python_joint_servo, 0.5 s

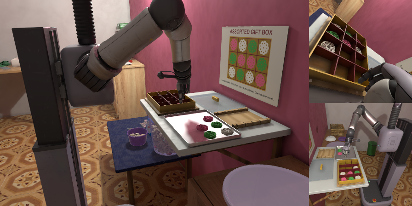R joints 133 28 41 122 -76 -16 15, 417 31 71, 0 0 -100, 46 89 0, 29, tips 13 10 104, 12 68 105, 5 36 62, -8 33 55. Torso joints 700. Base. Camera 102 -879 382, 20 93 -32, 97 -22 -4
arm.servo_j([2.328, 0.492, 0.720, 2.122, -1.325, -0.287, 0.265])
arm.gripper.move(0.029)
arm.move_thumb(0.013, 0.010, 0.104)
arm.move_index(0.012, 0.068, 0.105)
arm.move_middle(0.005, 0.036, 0.062)
arm.move_ring(-0.008, 0.033, 0.055)
torso.move(0.700)
base.move(0.000, 0.000, 0.000)

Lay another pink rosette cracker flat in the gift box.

arm.servo_j([2.007, 0.848, 0.978, 1.845, -0.958, -0.695, -0.656])
